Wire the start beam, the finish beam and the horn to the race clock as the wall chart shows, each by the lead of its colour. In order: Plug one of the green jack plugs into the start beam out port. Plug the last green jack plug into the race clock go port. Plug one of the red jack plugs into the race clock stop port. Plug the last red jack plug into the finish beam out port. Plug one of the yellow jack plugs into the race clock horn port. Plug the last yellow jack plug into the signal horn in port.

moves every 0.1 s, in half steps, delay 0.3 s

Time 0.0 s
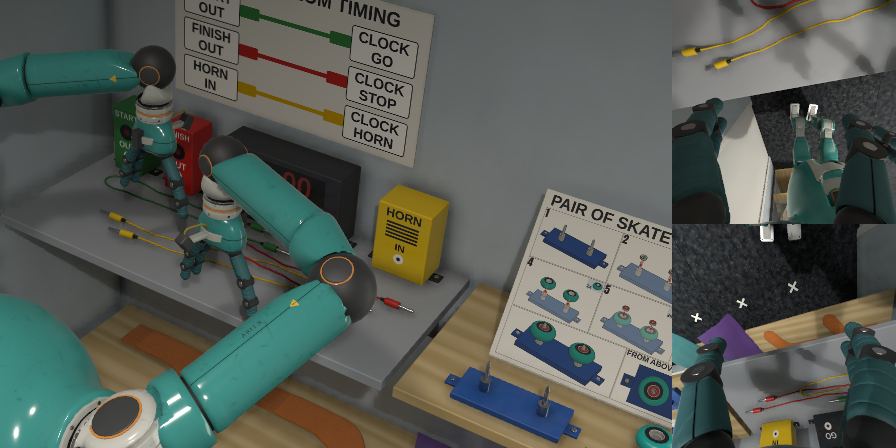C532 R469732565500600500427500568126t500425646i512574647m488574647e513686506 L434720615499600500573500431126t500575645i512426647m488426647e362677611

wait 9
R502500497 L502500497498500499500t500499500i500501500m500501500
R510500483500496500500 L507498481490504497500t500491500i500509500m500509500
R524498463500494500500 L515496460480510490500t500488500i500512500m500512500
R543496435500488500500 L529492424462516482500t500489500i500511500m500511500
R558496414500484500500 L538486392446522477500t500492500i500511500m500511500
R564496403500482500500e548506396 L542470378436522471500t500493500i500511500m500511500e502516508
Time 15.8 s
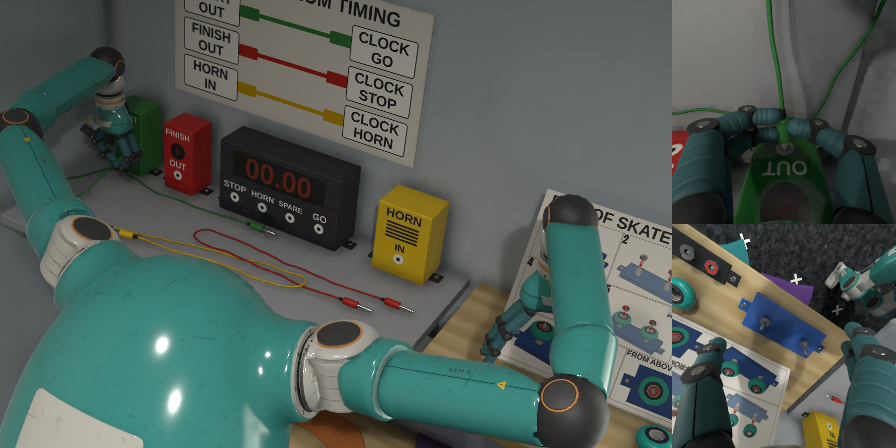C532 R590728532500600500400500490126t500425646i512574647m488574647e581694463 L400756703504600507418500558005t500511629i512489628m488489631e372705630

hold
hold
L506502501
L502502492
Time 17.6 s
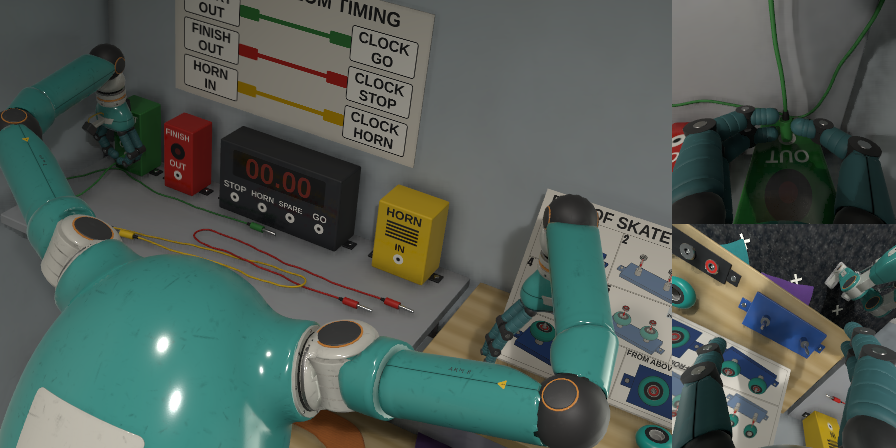C532 R591728533500600500400500490126t500425646i512574647m488574647e581694463 L401754704506599509418500558013t500516630i512487628m488486631e371704629

L538482416503510490500t500511511i500490508
L579496430504512489500t500506507
L600502441505512487500
L604502443505512487500
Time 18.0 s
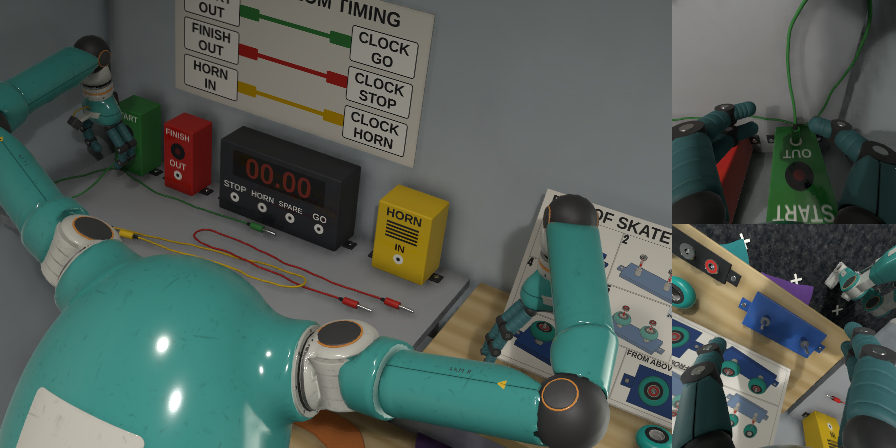C532 R591728533500600500400500490126t500425646i512574647m488574647e581694463 L398745690509599511420500560060t500537637i512459644m488461641e359698618

L602502442504512486500t500501500
L602502442504512486500t500501500
L602502442503512488500
L604502443503512488500
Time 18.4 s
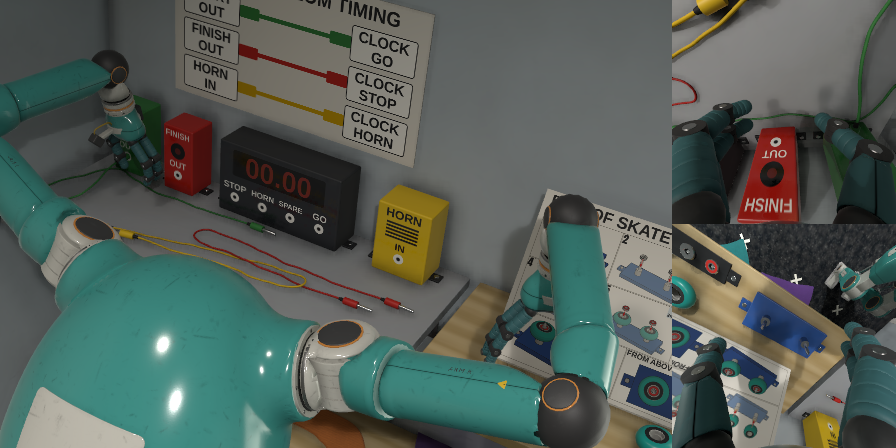C532 R591728533500600500400500490126t500425646i512574647m488574647e581694463 L418744676518597514426504567069t500543644i512457645m488457645e356696614

L603502445504510486500e524502526
L602502442504510486500e529500529
L601502444504512486500e538504534
L599506447503512488500
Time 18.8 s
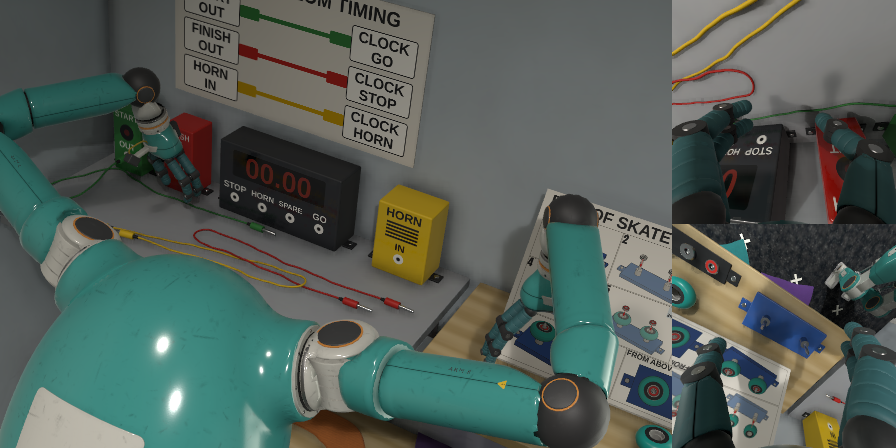C532 R591728533500600500400500490126t500425646i512574647m488574647e581694463 L440745663528595515432508573070t500544644i512457645m488457645e359698618

L596510459502508489500
L590516474502506492500
L565518488
L540514498
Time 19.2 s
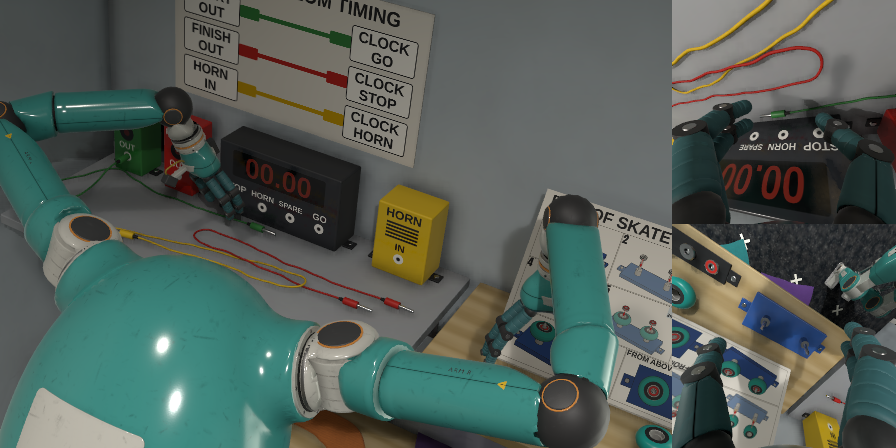C532 R591728533500600500400500490126t500425646i512574647m488574647e581695463 L462746651538591515439512579070t500544644i512457645m488457645e368699626

L517508503499500497500
L503502502
hold
hold
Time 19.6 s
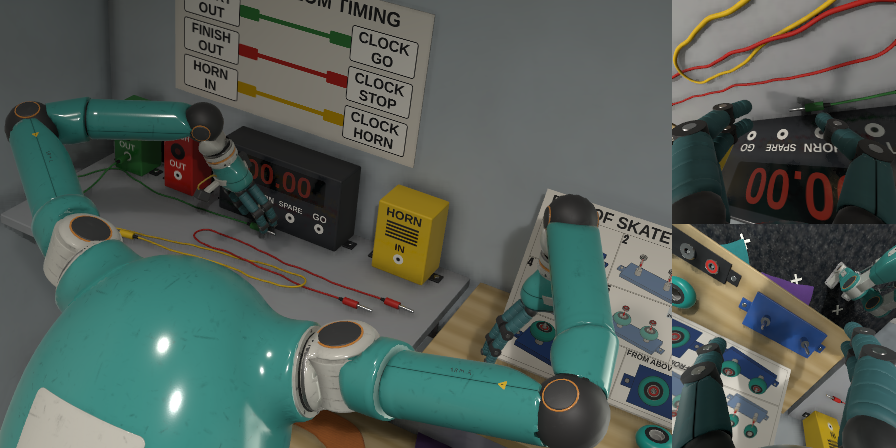C532 R591728533500600500400500490126t500425646i512574647m488574647e581695463 L477749648541590515442513580070t500544644i512457645m488457645e379702634

L508506507
L512514514
L518522525
L521524531
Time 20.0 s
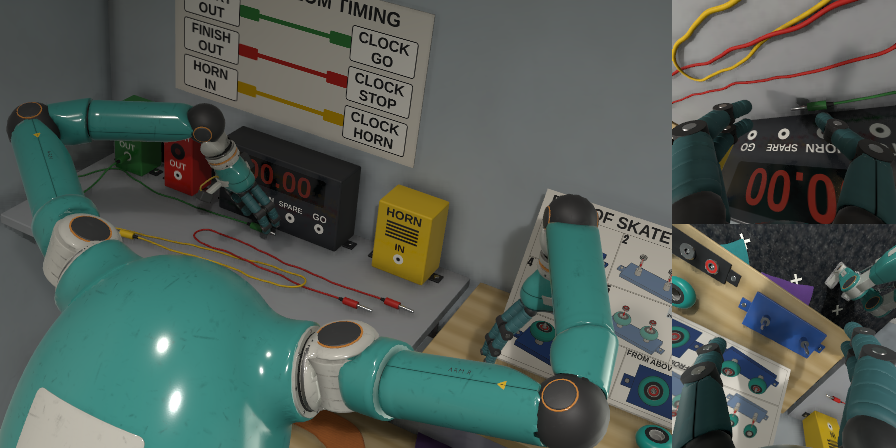C532 R591728533500600500400500490126t500425646i512574647m488574647e581695463 L478749648542589515442514580070t500544644i512457645m488457645e379702634

L517526526
L512526519
L507522511
L504518505
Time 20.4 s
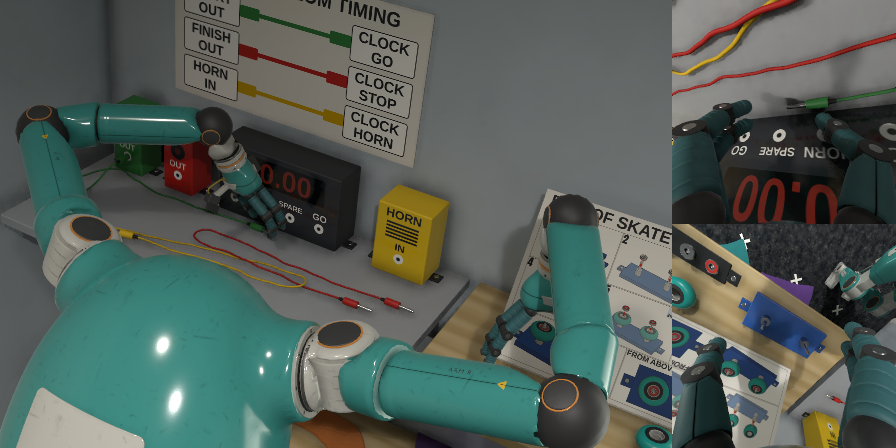C532 R591728533500600500400500490126t500425646i512574647m488574647e581695463 L482754654542590514442514580070t500544644i512457645m488457645e384705637

L502512504
L499508502
L496506495
L493502489
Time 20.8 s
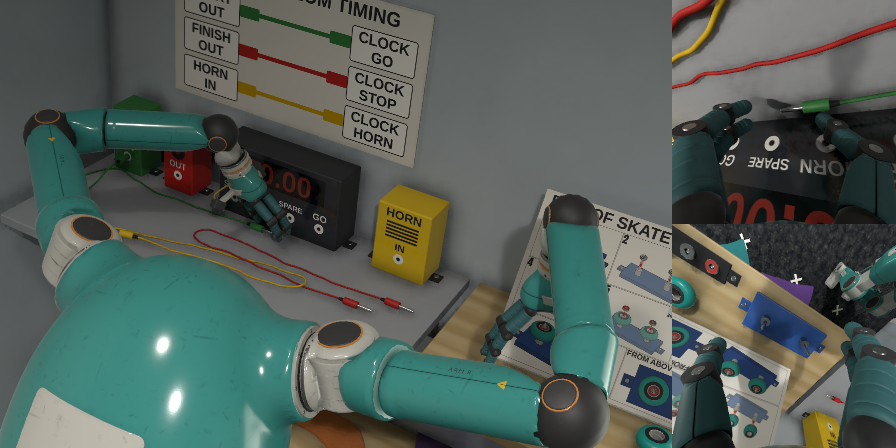C532 R591728533500600500400500490126t500425646i512574647m488574647e581695463 L483758656542590514442514580070t500544644i512457645m488457645e385707637

L489500479
L484500472e483486490
L482500468
L481500465
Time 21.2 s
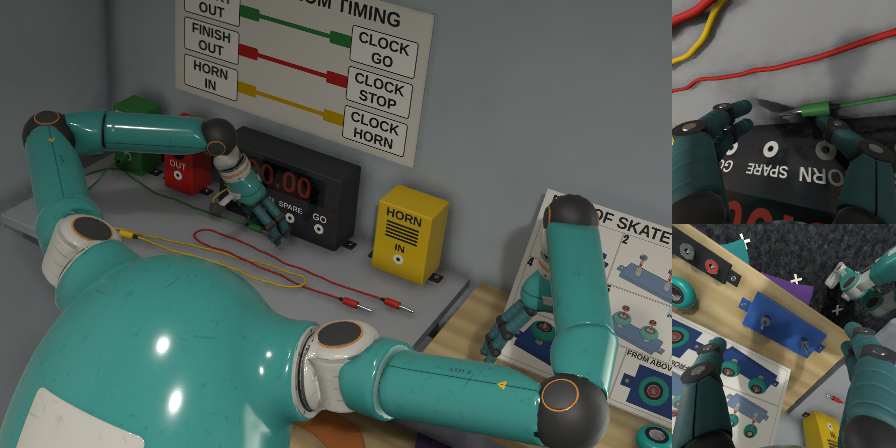C532 R591728533500600500400500490126t500425646i512574647m488574647e581695463 L483759655542589515442514580070t500544644i512457645m488457645e384707637

L483500469
L485498477
L493494489
L500486500
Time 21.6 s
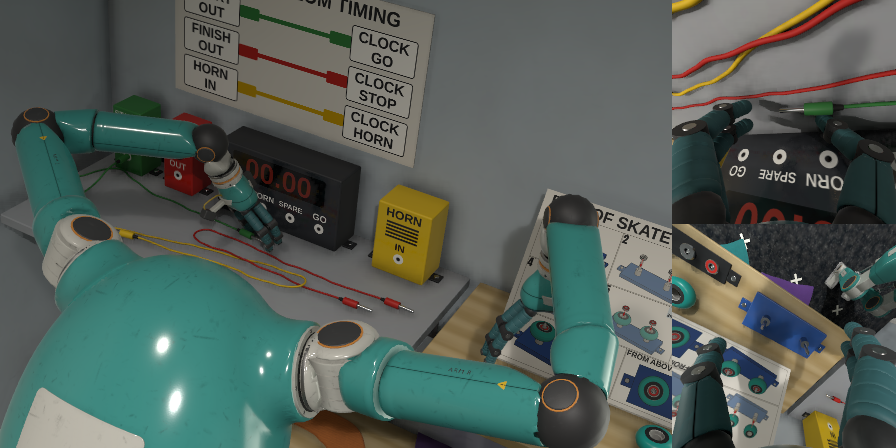C532 R591728533500600500400500490126t500425646i512574647m488574647e581695463 L479759648542589515442514580070t500544644i512457645m488457645e380705635

L502474504
L502468504
L501476503
hold
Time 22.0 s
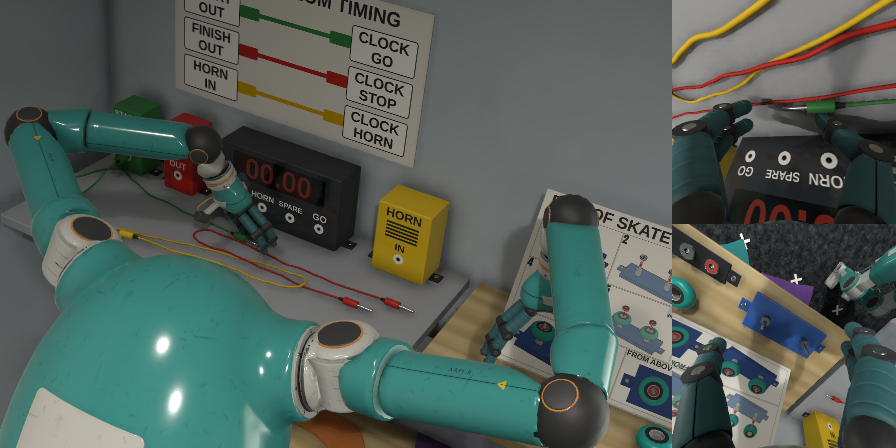C532 R591728533500600500400500490126t500425646i512574647m488574647e581695463 L477758645542589515442514580070t500544644i512457645m488457645e378704634

L500500500
hold
L500500500500502500500t500497496i500504494m500504494
L497500501500508504500t500492491i500512485m500512485
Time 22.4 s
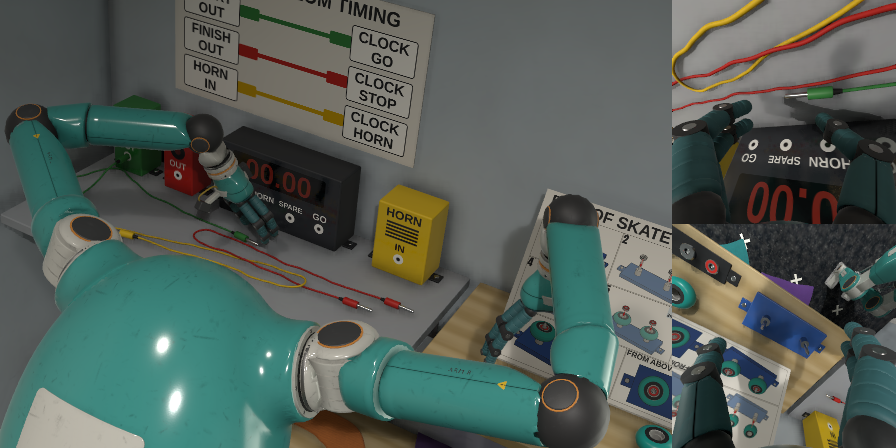C532 R591728533500600500400500490126t500425646i512574647m488574647e581695463 L477753646542589515442514580070t500544644i512457645m488457645e378703634

L495502504499516506500t500488486
L492502505498528511500t500490489i500510491m500510491
L487502506499540518500t500493493i500509497m500510497
L487502506500544519500i500505500m500506500
L487504506500544519500t500497499i500505500m500505500
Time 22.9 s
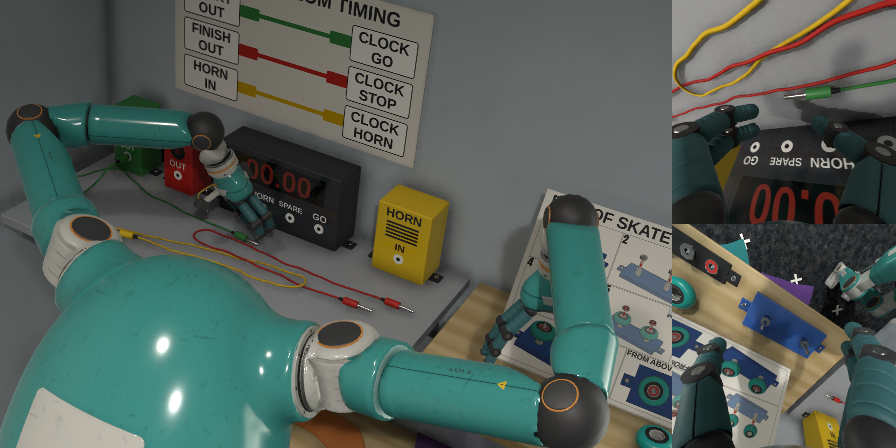C532 R591728533500600500400500490126t500425646i512574647m488574647e581695463 L477753646541591512447513584051t500536636i512469633m488468633e379703634

L487504506502544520500t500495500
L487502506503544518500t500494500i500501499m500501499e524496510
L487502506505544519500t500491498i500503498m500504498
L488502505508544518500t500501500i500501500m500501500
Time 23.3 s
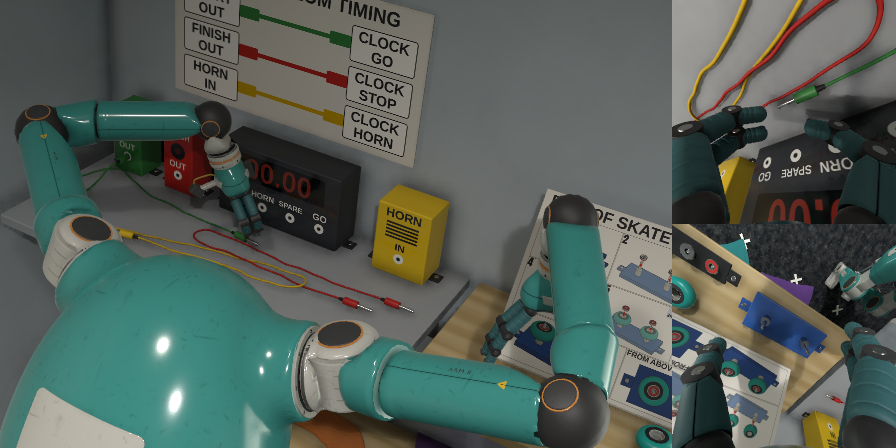C532 R591728533500600500400500490126t500425646i512574647m488574647e581695463 L474754647530595500474508596036t500529629i512476631m488476631e382704636

L488504505509544517500t500497499i500505499m500505499
L488502505509542517500t500503501i500499501m500499501
L489502503506532513500t500500501i500499501
L493502503505520508500t500501501
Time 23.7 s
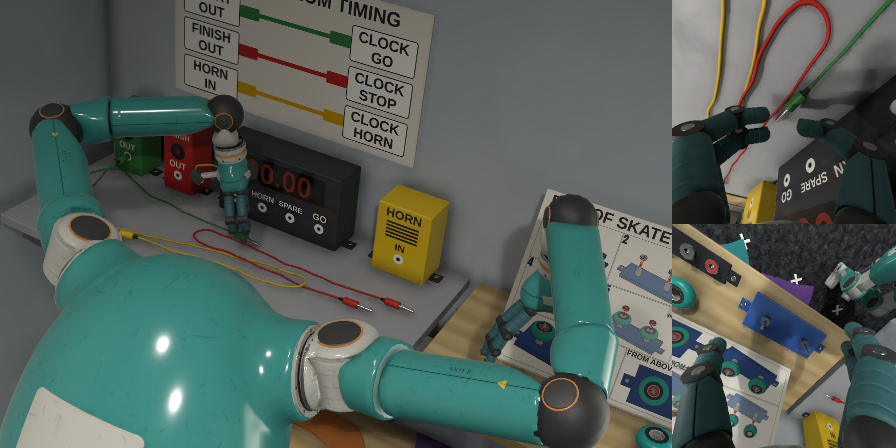C532 R591728533500600500400500490126t500425646i512574647m488574647e581694463 L470755648516599495506504600026t500521628i512478629m488479630e388704638

L496502502502510504500
L498500499502504501500
hold
L500500500
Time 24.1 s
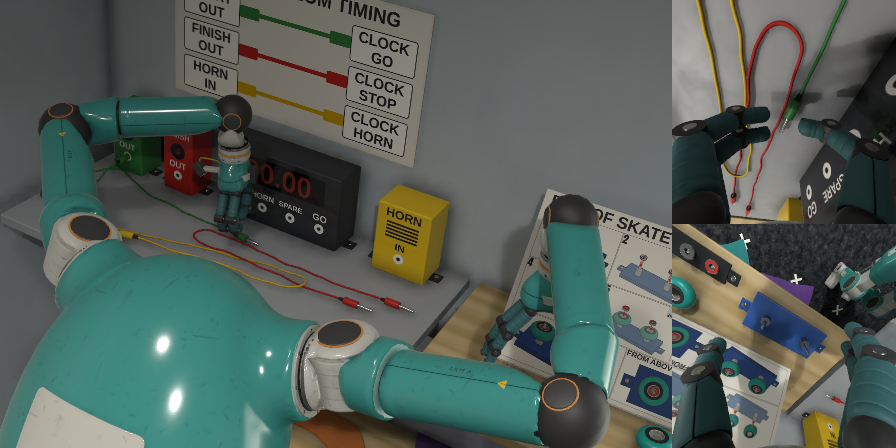C532 R591728533500600500400500490126t500425646i512574647m488574647e581694463 L468755649506600497530501595027t500523629i512479630m488479630e391704639

L500502500500502500500
L500508504500512500500
L500514507500526500500
L498520511500538500500
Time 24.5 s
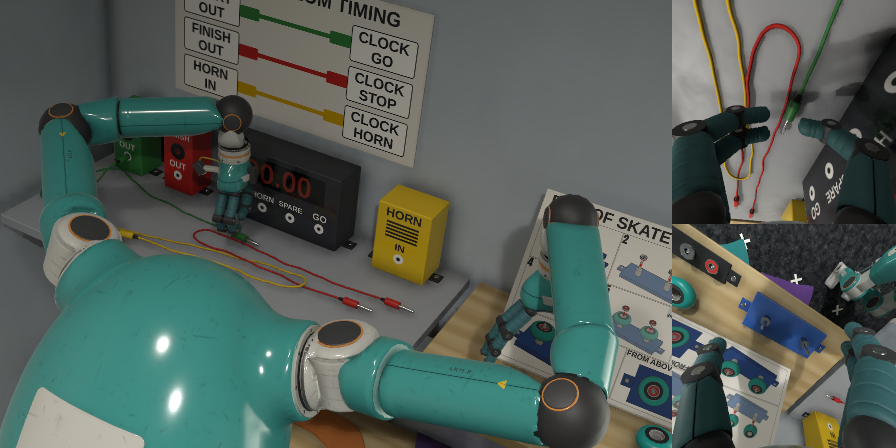C532 R591728533500600500400500490126t500425646i512574647m488574647e581694463 L468755649506600498532500595028t500523629i512478631m488478630e391704639

L498526511502542501500e502504501
L499534509502530501500e503506502
L500538504500516500500
L500532500
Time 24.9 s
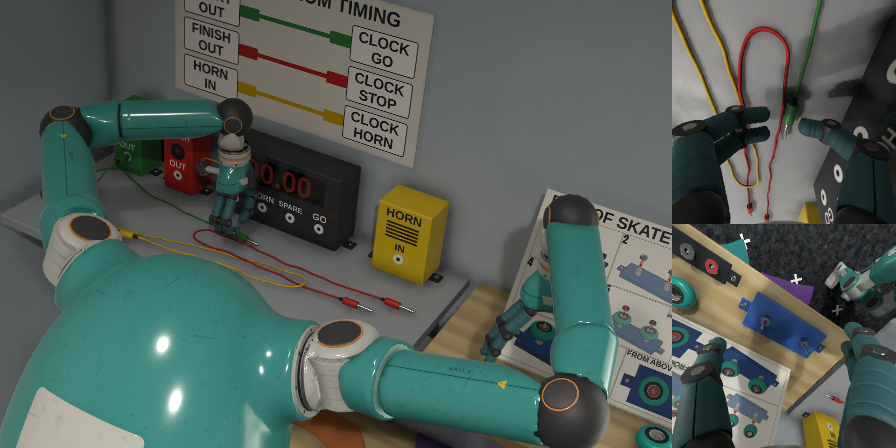C532 R591728533500600500400500490126t500425646i512574647m488574647e581694463 L468759651505600497552500586028t500523629i512478631m488478630e392706640

L500520500500502500500
L500510500
hold
Li500499502
